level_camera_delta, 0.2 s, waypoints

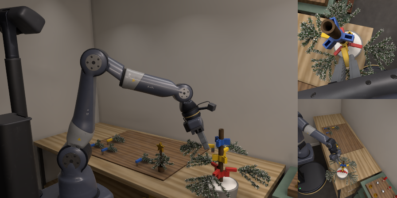R 207 359 929, 39 92 -6, -18 1 -98, 11. Base. Camera 590, -1 18 98, 100 4 0

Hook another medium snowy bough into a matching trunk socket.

R501500501500500500489 B500500500
